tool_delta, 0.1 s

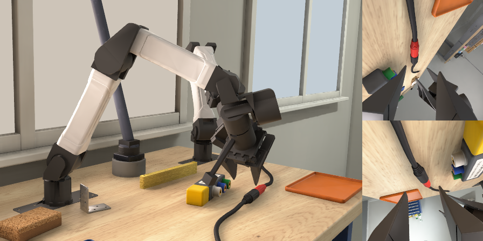R 159 282 1005, 34 73 59, -83 -6 56, 55. L 206 269 1170, 16 54 -83, 56 -74 -37, 55. Camera 352, 0 15 99, 100 -3 0

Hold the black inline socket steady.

R501501503498502497501 L500499501500500501500
